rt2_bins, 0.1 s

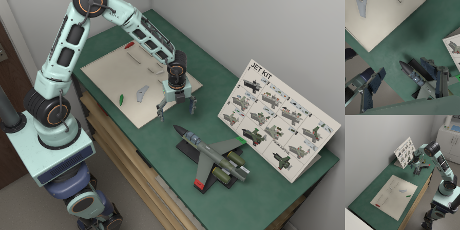R 448 -135 133, 0 -1 -100, 93 -37 1, 113. Base. Camera -74 -754 1203, 38 47 -80, 78 -62 0

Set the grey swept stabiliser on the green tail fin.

0 129 150 124 129 128 151 46 128 128 128
